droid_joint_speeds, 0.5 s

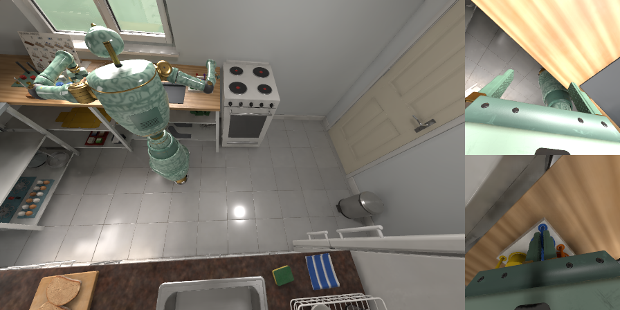R joints 132 131 -118 97 105 -115 -24, 153 -659 75, 1 0 -100, -54 84 0, 7. L joints 77 52 -66 104 126 -127 94, 469 278 188, 0 0 -100, 0 -100 0, 110. Torso joints 368. Base. Camera -1027 -19 1081, 37 -33 -87, -55 -83 9

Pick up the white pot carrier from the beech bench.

[0.04, 0.02, -0.04, -0.01, -0.04, 0.02, -0.02, 0.80, 0.00, 0.00, 0.00, 0.00, 0.00, 0.00, 0.00, 0.00, -0.001, 0.000, 0.000, 0.000]
